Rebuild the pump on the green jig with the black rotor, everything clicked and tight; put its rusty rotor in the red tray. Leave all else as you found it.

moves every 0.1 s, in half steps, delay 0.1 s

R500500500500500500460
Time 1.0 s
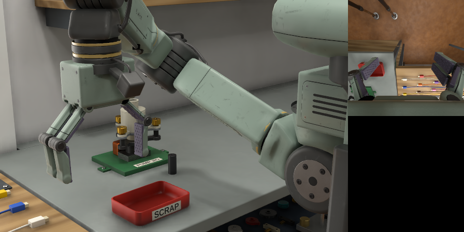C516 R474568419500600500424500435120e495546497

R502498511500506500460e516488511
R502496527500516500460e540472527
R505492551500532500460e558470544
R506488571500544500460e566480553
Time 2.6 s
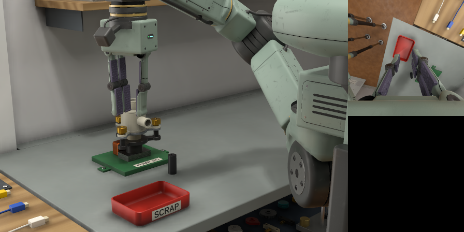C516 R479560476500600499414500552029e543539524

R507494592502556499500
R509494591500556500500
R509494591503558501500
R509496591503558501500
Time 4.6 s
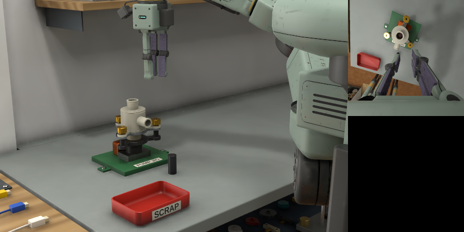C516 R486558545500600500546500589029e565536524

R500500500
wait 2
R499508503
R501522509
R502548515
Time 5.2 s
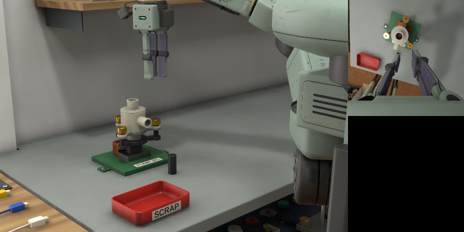C516 R486559545500600500546500589029e565536524

R503574520
R503586517
R503586512
R500572504
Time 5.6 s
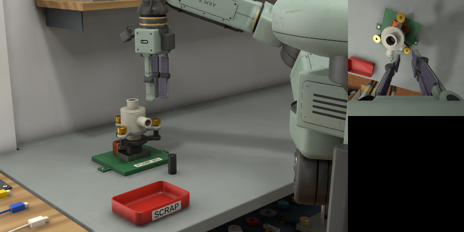C516 R487574549500600500546500589029e568542527

R501554502
R500536500
R500526500
R500518500
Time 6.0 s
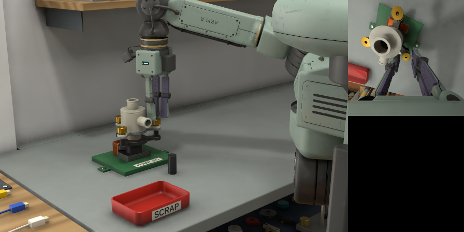C516 R487584549500600500546500589029e571548529

R500512500
R500508500
R500506500
hold
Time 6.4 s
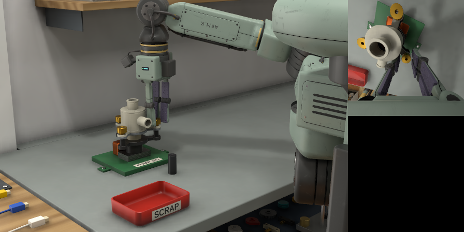C516 R487587549500600500546500589029e572549530

hold
R500500500500500500471
hold
hold
hold
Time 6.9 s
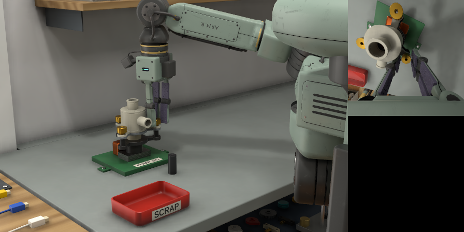C516 R487587549500600500546500589024e572550530

hold
hold
hold
hold
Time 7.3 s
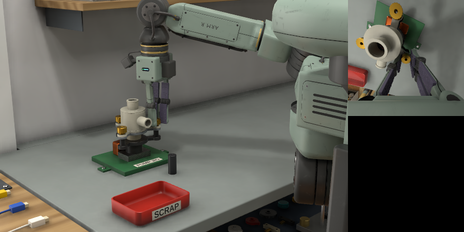C516 R487587549500600500546500589020e572550530

hold
hold
R499500498500472500500
R499500498502446499500
R499498498502432499500
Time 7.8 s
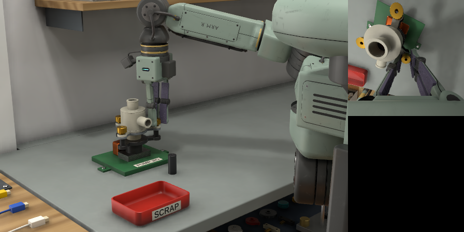C516 R487587549500600500541500591020e572550530

R499498498500438500500
R499500498500458500500
hold
hold
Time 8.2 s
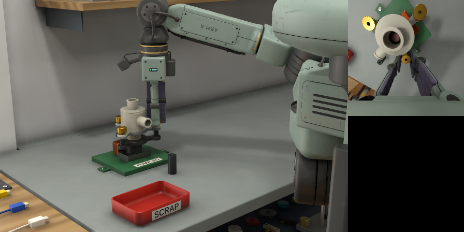C516 R487587549500600500502500600020e571553531

hold
R499500498500500500510
R499500498500500500504
hold
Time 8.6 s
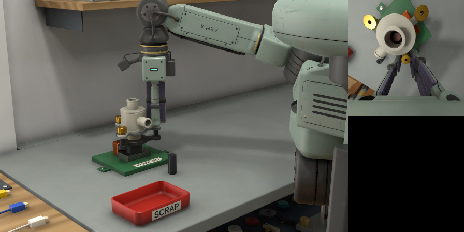C516 R487587549500600500500500600022e571553531

hold
R496498498501500502500
R487498494500500507500
R485498498500500507500
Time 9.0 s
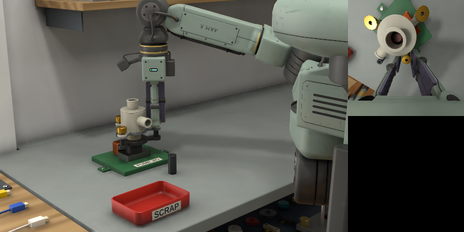C516 R486587549499600500500500600025e571553531

R488500507
R512500512500500493500
R550500509501500478500e507470489
R561498500500500474500e515456482
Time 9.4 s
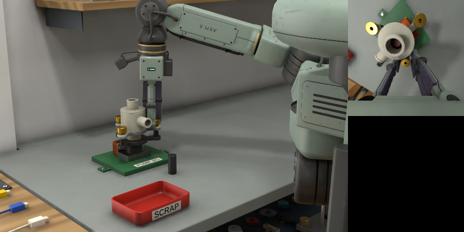C516 R486587550500600500500500600025e571551531

R541498491e512466485
R493500485499500503500
R450502491499500522500
R438502498500500526500
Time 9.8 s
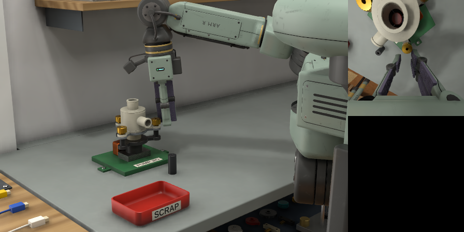C516 R492587549508600501500499600025e573547529

R459500506499498517500
R504500514499498498500
R548498510499500479500
R558498499500500474500
